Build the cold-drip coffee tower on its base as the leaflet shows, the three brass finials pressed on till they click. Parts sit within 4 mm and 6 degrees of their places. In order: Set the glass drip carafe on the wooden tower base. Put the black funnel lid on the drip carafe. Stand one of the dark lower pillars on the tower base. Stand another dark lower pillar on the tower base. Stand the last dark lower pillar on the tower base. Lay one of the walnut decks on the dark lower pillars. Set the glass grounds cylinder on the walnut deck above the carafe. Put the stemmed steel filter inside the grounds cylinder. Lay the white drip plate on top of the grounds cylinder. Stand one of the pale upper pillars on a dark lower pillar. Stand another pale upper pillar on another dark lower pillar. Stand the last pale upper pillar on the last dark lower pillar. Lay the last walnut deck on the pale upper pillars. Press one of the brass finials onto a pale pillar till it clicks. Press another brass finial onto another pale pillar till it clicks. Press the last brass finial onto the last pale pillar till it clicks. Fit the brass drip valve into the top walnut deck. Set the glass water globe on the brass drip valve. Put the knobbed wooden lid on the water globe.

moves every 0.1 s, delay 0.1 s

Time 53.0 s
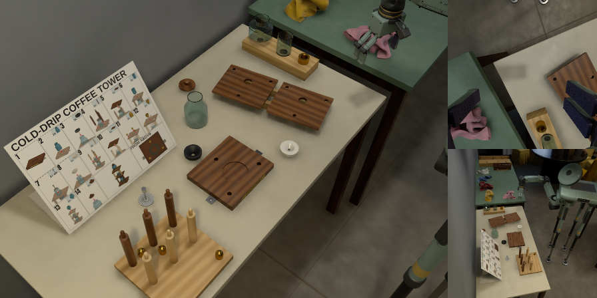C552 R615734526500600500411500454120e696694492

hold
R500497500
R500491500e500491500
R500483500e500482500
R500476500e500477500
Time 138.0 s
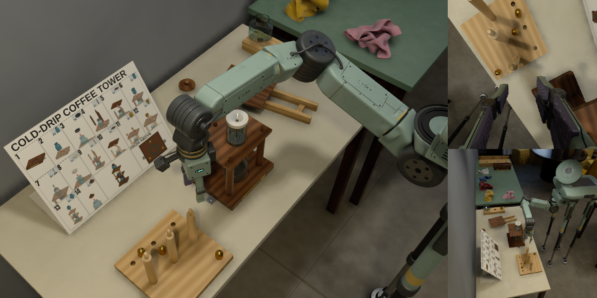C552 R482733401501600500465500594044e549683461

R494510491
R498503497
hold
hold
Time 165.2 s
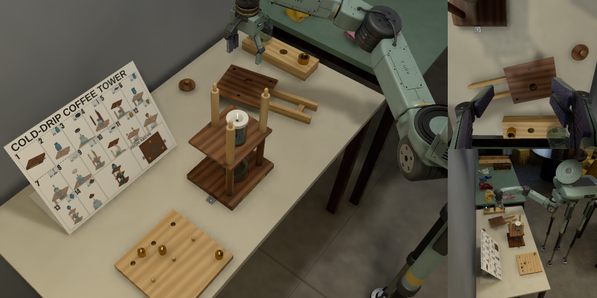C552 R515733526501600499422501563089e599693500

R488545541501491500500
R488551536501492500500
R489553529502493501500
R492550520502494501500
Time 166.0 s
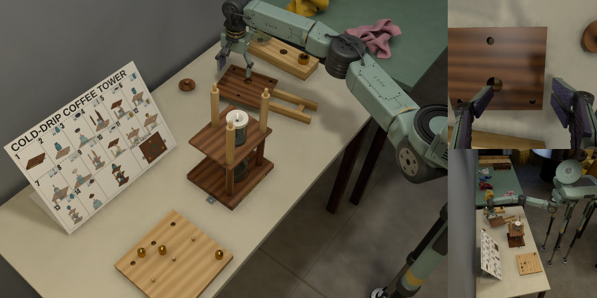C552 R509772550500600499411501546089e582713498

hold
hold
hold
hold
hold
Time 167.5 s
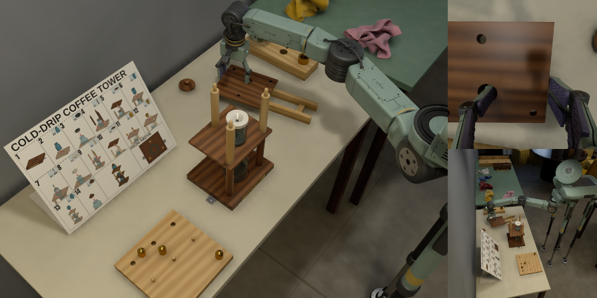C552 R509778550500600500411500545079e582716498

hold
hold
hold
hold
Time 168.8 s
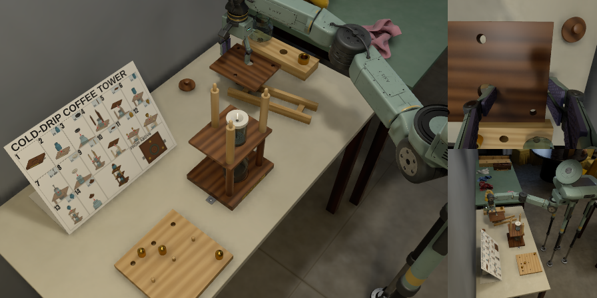C552 R510751549499600500423499564075e584702497

R516444485500521500500
R522449481500522500500
R528456473499524500500
R533463466498525499500
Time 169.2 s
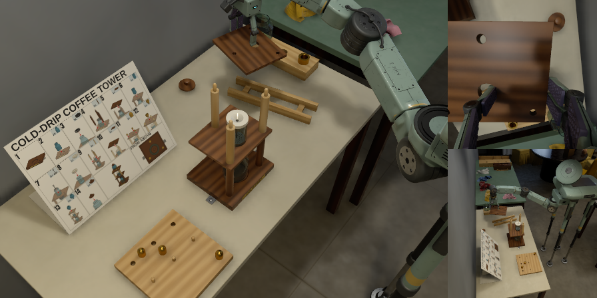C552 R517726543500600501448499585075e591690497

R534471460498525499500
R531475455498525500500
R522474450499525500500
R512471449498525499500
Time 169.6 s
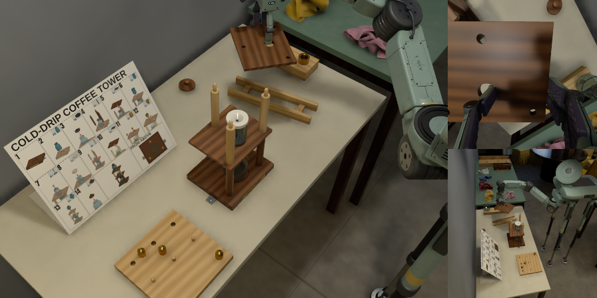C552 R530713526499600501483499599075e612681498

R500470448498524499500
R491471449499523500500
R484475447499523500500
R479481445499522500500e479490492
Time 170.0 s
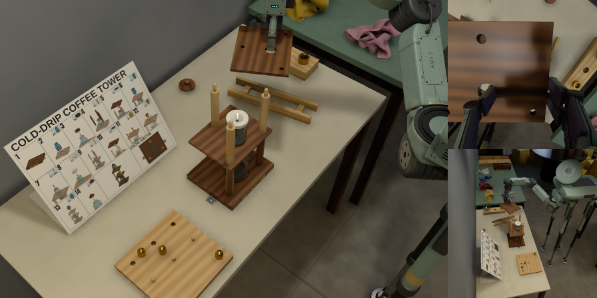C552 R532700504500600501520499598075e616671493

R478491444499521500500e477497496
R479500445499519500500e476503498
R481506445499517500500e477502497
R483510450499515501500e478504498
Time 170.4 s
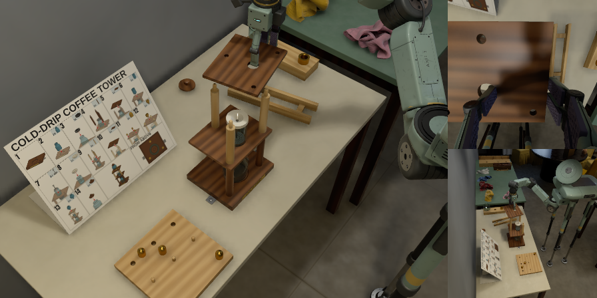C552 R523695480501600501550499587075e606667490

R487510461499511501500e480508500
R491508473499507500500e485507500
R495505487
R499501496
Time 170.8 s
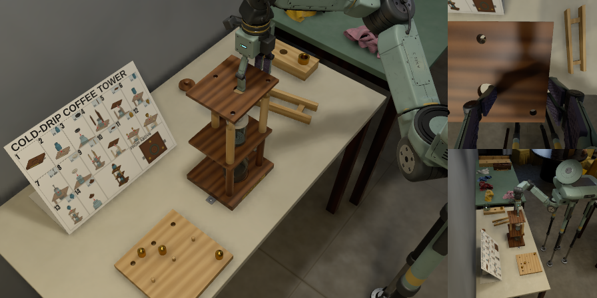C552 R517700463501600501564499577075e597669489

R500499500499500501500
R500499500
R500500500
R500501500
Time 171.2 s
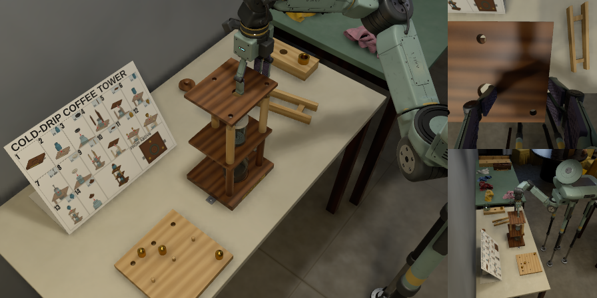C552 R516700462500600500564500577075e597669489

R500502501
R500504501
R500505500
R500505500
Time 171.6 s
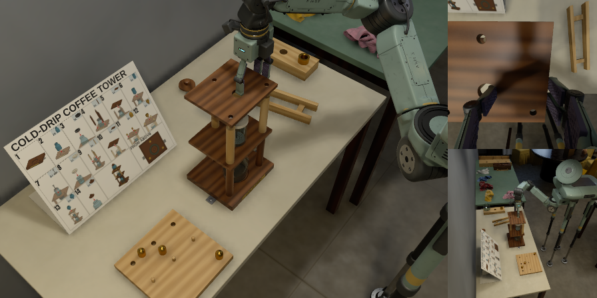C552 R516701462500600500564500577075e597670489

R500505500
R500505500
R500505500
R500505500
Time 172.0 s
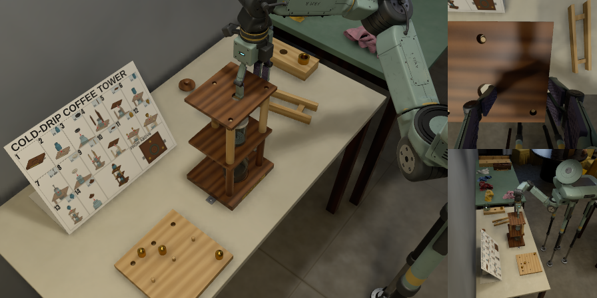C552 R516704462500600500564500577075e597671490

R500504500
R500504500
R500505500
R501505500
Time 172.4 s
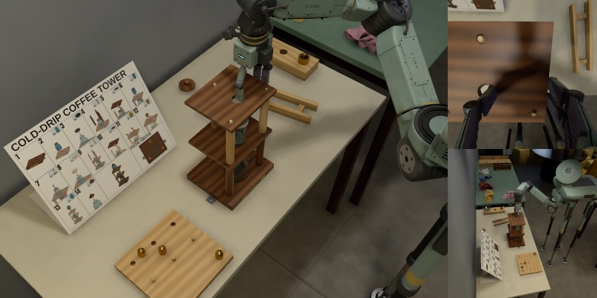C552 R516706462500600500564500577075e598672491

R501505500500500500512
R500503500
hold
hold
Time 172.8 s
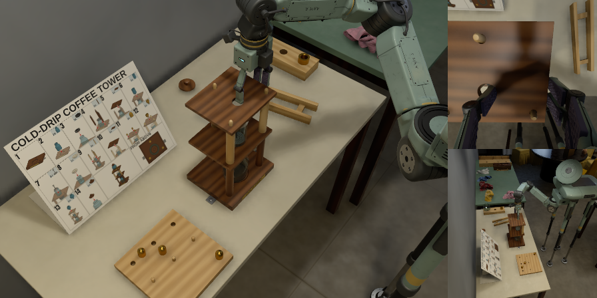C552 R516708462500600500564500577079e598672491

hold
hold
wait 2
R500492500
R501483500500499500496
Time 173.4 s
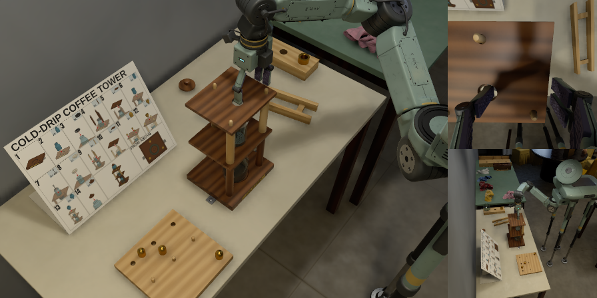C552 R516708462500600500564500577087e598672491

R502476500500494501500
R504473501501489501495
R506476501501488501500
R507482499501491500500
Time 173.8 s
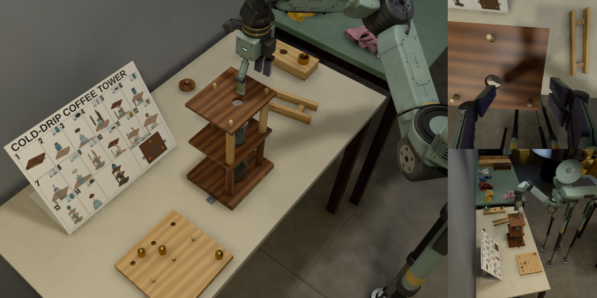C552 R517698462499600500557500582082e598669489

R505491499500495500500
hold
hold
hold
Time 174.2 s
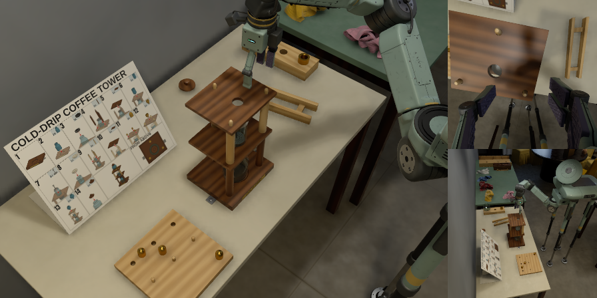C552 R519694462499600500550500587082e599668489

hold
B500502499
B500504498
B499508497
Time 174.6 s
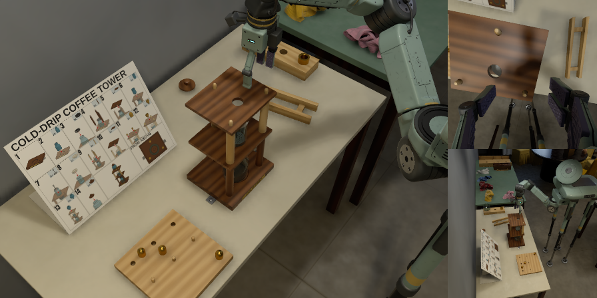C552 R519694462499600500550500587082e598668489

R500500500 B498511496
B497514494
B496516493
B495519492
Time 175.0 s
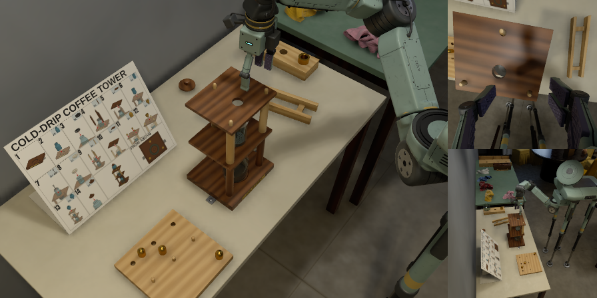C552 R518694459499600500551500586082e598668486

B495522491
B495525490
B494528488
B494530487
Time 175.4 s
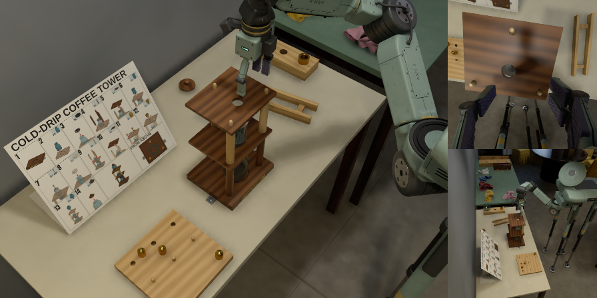C552 R515694455499600500554500584082e596668479

B493531487
B493534486
B493536485
B492539484
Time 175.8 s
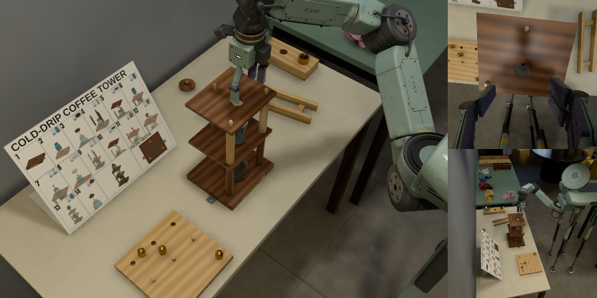C552 R512694448499600500557500582082e594668469

B491539484
B491540483
B492542482
B492543482
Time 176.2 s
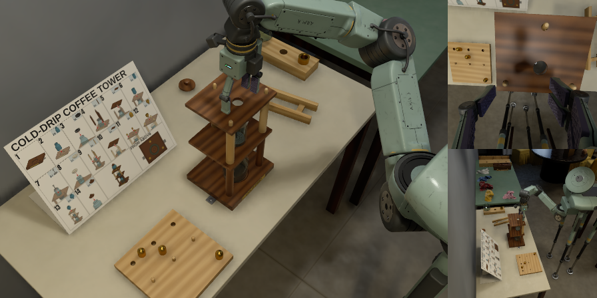C552 R507694440499600500561500579082e590668457

B491544481
B490545481
B490546481
B491546481
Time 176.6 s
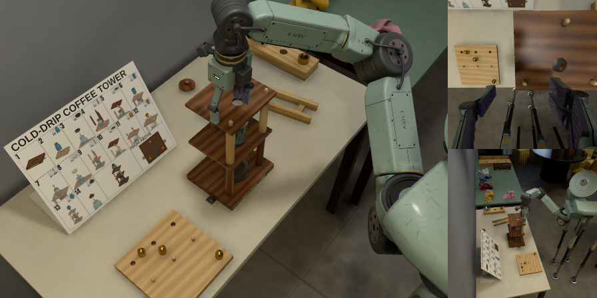C552 R501694431499600501566500575082e585668444

B491546481
B490546480
B490546481
B491546481
